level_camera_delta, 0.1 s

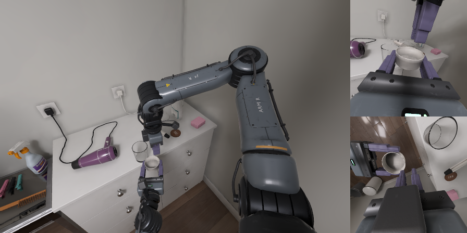R -85 495 408, -1 100 1, -32 -1 95, 18. L -99 546 367, -7 0 100, 100 0 7, 62. Head -74 37. Camera 1508, 0 61 79, 100 0 0

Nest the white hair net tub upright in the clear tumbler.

R488505464499500500500 L500500500500500500490 E501500
